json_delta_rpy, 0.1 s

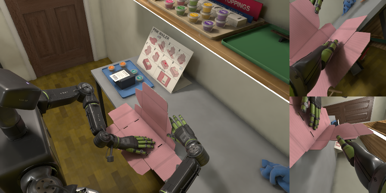R 652 -153 926, 63 33 -71, -24 94 23, 31, tips 61 102 73, 25 142 100, 5 154 101, -17 145 98, -40 123 85. L 446 -30 763, 28 -8 -96, -91 29 -29, 31, tips 56 -104 74, 27 -144 96, 3 -156 98, -18 -146 96, -39 -121 88. Base. Camera 165 -611 1775, 36 64 -68, 87 -50 0

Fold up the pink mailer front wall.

{"right": {"position": {"x": -17.4, "y": 0.3, "z": -1.4}, "rotation": {"roll": -0.6, "pitch": -0.2, "yaw": 0.4}, "index": {"index_x": 0.2, "index_y": 1.3, "index_z": -1.4}}, "left": {"grip": 0.16, "index": {"index_x": -0.1, "index_y": 0.9, "index_z": 1.0}, "middle": {"middle_x": 0.8, "middle_y": 0.5, "middle_z": 1.4}}}
